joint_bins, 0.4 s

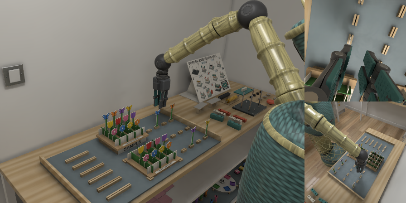R joints 139 28 6 91 -32 -51 107, 790 -430 180, 0 1 -100, -99 17 1, 24. Torso joints 614. Base. Camera 53 749 833, 50 -75 -42, -82 -57 5

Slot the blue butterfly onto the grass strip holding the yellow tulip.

118 130 128 119 128 130 123 55 128 128 128 128
